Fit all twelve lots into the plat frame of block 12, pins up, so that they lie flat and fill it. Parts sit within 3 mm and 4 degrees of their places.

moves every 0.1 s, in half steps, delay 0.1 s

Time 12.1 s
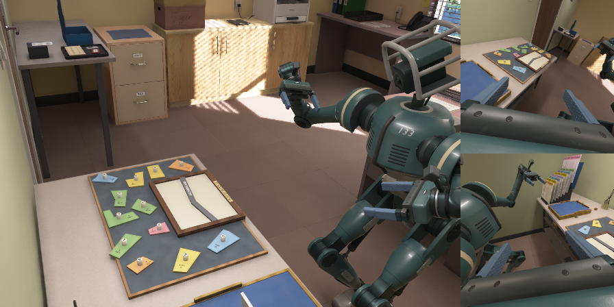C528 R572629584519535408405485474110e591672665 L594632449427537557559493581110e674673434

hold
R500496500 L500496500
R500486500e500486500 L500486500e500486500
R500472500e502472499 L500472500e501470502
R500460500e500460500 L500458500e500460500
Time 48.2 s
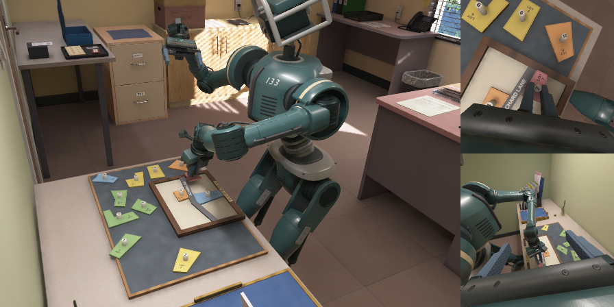C528 R463597597522535409405485471110e480640678 L474692565477593529576498565014e506614481

hold
hold
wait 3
L500504500499500498500
L499506498501498497500
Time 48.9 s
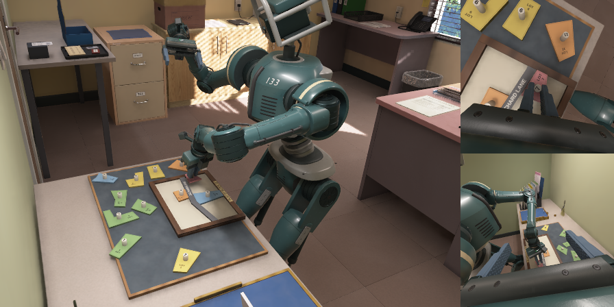C528 R463597597522535409405485471110e480640678 L474693564477593529576498565014e506615481

L502508499501498497500
L500506500
L500504500
L498502501
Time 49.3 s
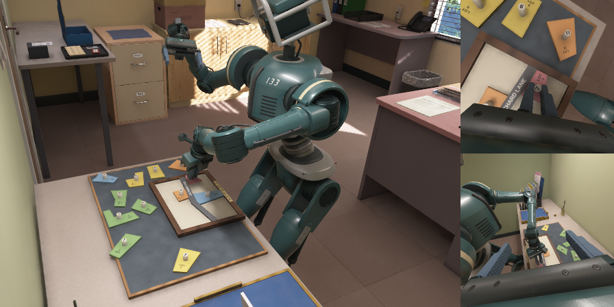C528 R463597597522535409405485471110e480640678 L474695564479593529575497566014e506616481

L498502501
L498502501
L498502501501500502500
L500504500502500504500
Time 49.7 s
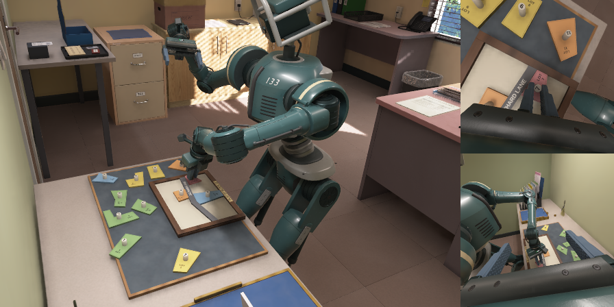C528 R463597597522535409405485471110e480640678 L473695564479593529575497566014e506617481

L501508497503500505500
L501508497505500509500
hold
hold
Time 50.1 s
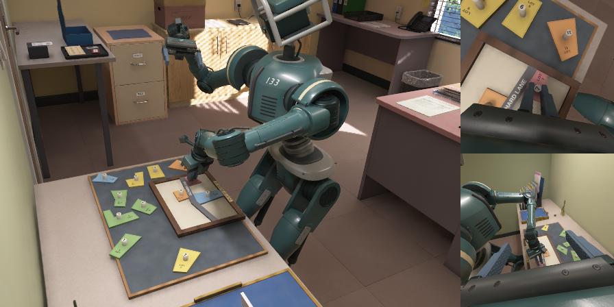C528 R463597597522535409405485471110e480640678 L474697564474591532576499565014e507619480

hold
L500500500500500500510
hold
hold
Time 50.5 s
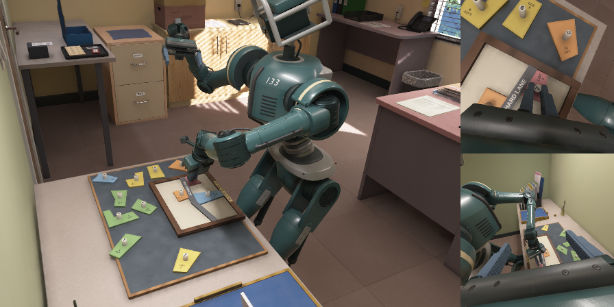C528 R463597597522535409405485471110e480640678 L474697564474591532576499565016e507619479

hold
hold
hold
L500488500
L498474501
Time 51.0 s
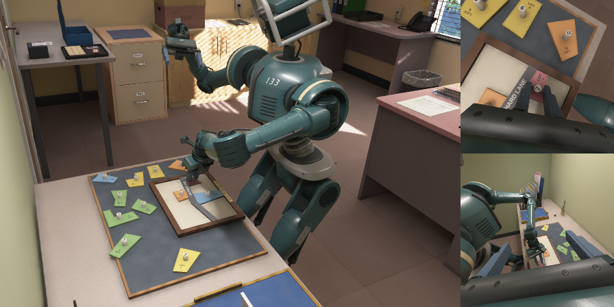C528 R463597597522535409405485471110e480640678 L474696564474591532576499565024e507619479

L493468499
L486470494500496500510
L464482482500492500500
L438494471501486502500e501492497
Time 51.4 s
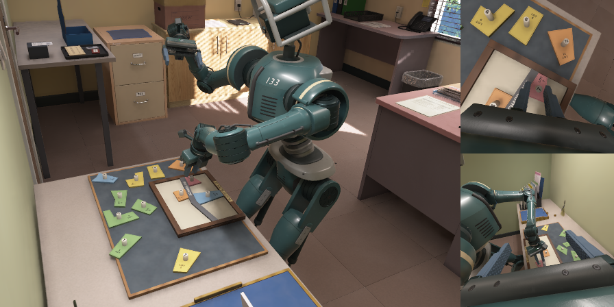C528 R463597597522535409405485471110e480640678 L471690563473591531574499567032e507615478

L418500463501482502500e497494504
L409500459501480502500e496500506
L407500458501480502500e496506509
L407500458502480504500e493504513
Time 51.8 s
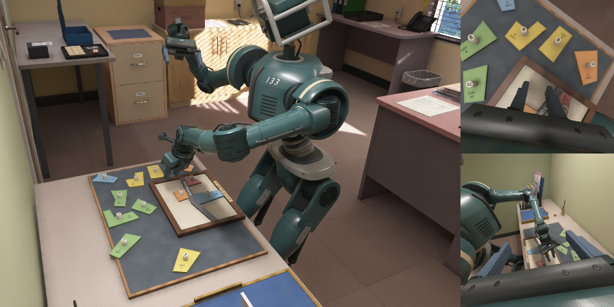C528 R463597597522535409405485471110e481640678 L453690555468591528564499577034e507614479

L405498459502478504500
L406498456501478502500
L408500455501480502500
L408500457500480504500
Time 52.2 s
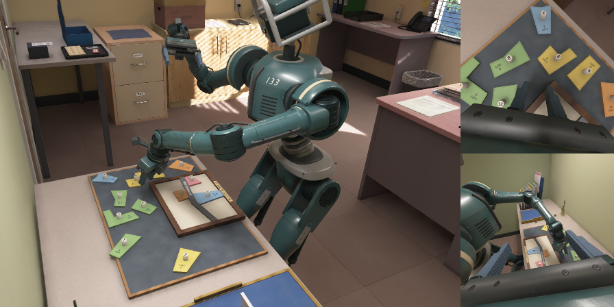C528 R463597597522535409405485471110e480640678 L431690545463590523551499586034e505616483

L421502464499482503500
L436504472499486503500
L461510481499490503500
L482514491
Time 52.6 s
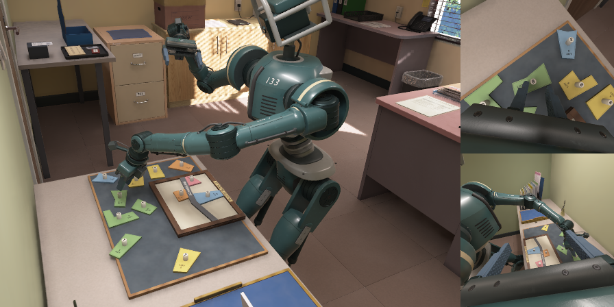C528 R463597597522535409405485471110e480640678 L415691538459589518540500591034e501620492

L492512497
L498510501500500500500
hold
hold
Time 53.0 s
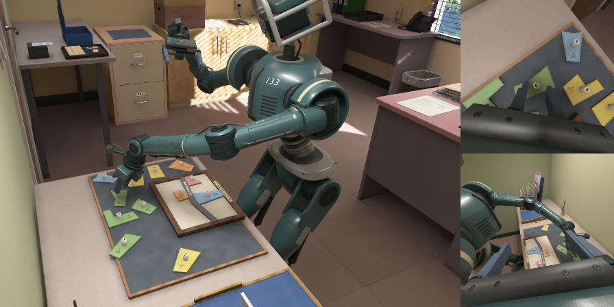C528 R463597597522535409405485471110e480640678 L414693537458589518539500592034e501622495

hold
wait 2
L497510499
L496520500500500500497
L496526505
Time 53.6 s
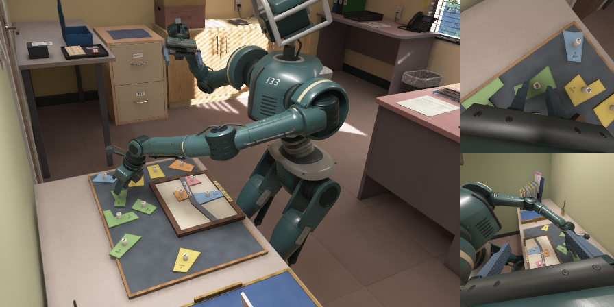C528 R463597597522535409405485471110e480640678 L413695537458589518539500592031e501623496

L496526505500500500497
L496520502
L497512499
L498504501
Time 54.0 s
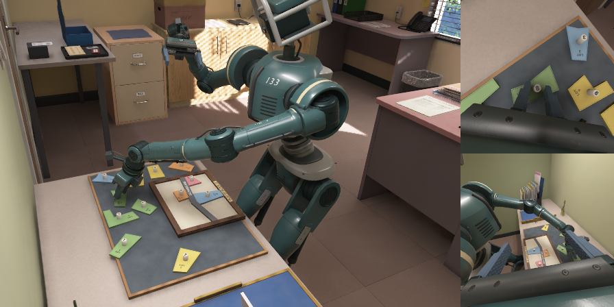C528 R463597597522535409405485471110e480640678 L413700538458589518539500592028e501626499

hold
hold
L500500500500500500479
hold
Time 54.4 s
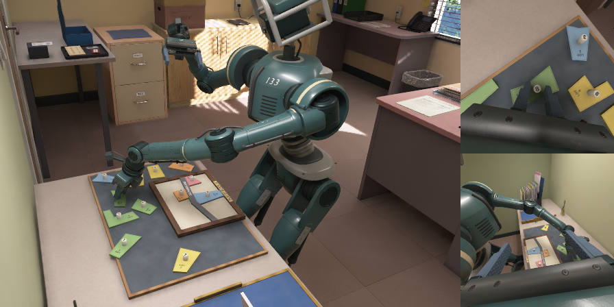C528 R463597597522535409405485471110e480640678 L413700538458589518539500592027e501626499

hold
hold
hold
hold
L500484500
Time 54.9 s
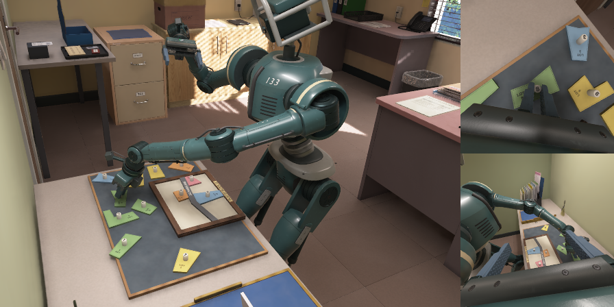C528 R463597597522535409405485471110e480640678 L412700538458589518539500592013e501627499

L502466499
L507450501
L515442508501498502500
L538456517499494503500
